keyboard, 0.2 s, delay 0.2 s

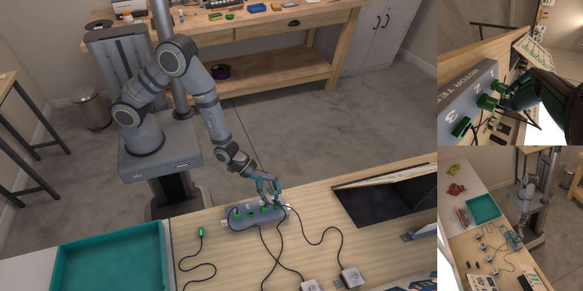R 122 704 407, 19 64 -75, 97 -1 23, 5, tips 13 25 104, 13 49 104, 5 37 62. Base. Camera 783, -5 73 68, 100 7 0

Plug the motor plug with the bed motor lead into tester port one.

> z6 index -1 6 1
